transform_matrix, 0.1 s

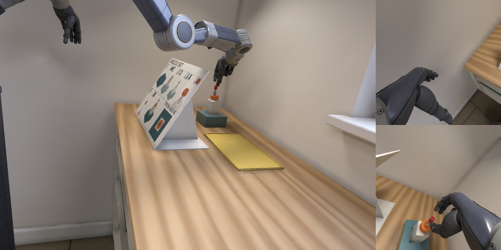R 670 -342 1037, 19 21 -96, 86 44 27, 29, tips 15 24 124, 23 69 126, 6 69 125, -10 40 66, -21 39 60. L 387 199 1131, 0 -1 -100, -91 -42 0, 96, tips 15 12 123, 21 -106 124, 4 -106 125, -13 -107 122, -28 -104 102. Base. Camera -421 -699 1184, 88 38 -30, 43 -90 12
right matrix: -0.475 0.858 0.195 0.670 0.875 0.437 0.209 -0.342 0.094 0.270 -0.958 1.037; gripper: 0.029; thumb: 0.015 0.024 0.124; index: 0.023 0.069 0.126; middle: 0.006 0.069 0.125; ring: -0.010 0.040 0.066; little: -0.021 0.039 0.060
left matrix: 0.420 -0.907 -0.001 0.387 -0.907 -0.420 -0.005 0.199 0.004 0.003 -1.000 1.131; gripper: 0.096; thumb: 0.015 0.012 0.123; index: 0.021 -0.106 0.124; middle: 0.004 -0.106 0.125; ring: -0.013 -0.107 0.122; little: -0.028 -0.104 0.102
base: 0.000 0.000 0.000

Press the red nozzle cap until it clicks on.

right matrix: -0.556 0.792 0.253 0.671 0.827 0.494 0.269 -0.343 0.088 0.359 -0.929 1.041; thumb: 0.015 0.025 0.124; index: 0.023 0.068 0.126; ring: -0.010 0.040 0.065
